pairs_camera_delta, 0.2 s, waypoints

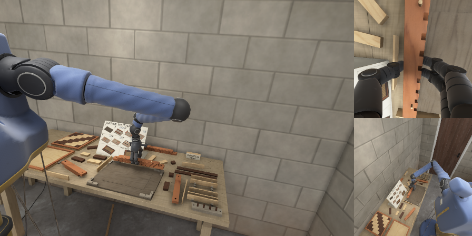R -301 323 1250, -3 92 39, -22 38 -90, 34, tips 0 -28 176, 15 28 178, -15 28 178. Base. Camera 790, 9 -95 -29

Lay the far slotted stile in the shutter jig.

position x=-21 y=+14 z=+0 rotation rx=-0.3 ry=+0.0 rz=-0.2 grip=-15 thumb thumb_x=+0 thumb_y=+23 thumb_z=-9 index index_x=+0 index_y=-20 index_z=-6 middle middle_x=+0 middle_y=-19 middle_z=-7 | base forward=+0 left=+0 turn_left=+0.0
